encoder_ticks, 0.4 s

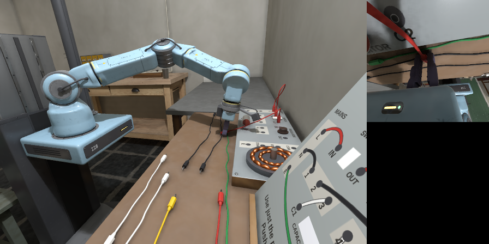R joints -43 74 -63 77 -90 -93 2, 631 140 21, -18 -1 -98, 3 -100 0, 11. Torso joints 509. Base. Camera 693 -494 304, -31 88 -35, 95 31 -7
1560,2896,1327,2921,1030,985,2065,11,509,0,0,2048

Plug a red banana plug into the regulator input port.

1556,2881,1320,2927,1024,983,2066,0,509,0,0,2048
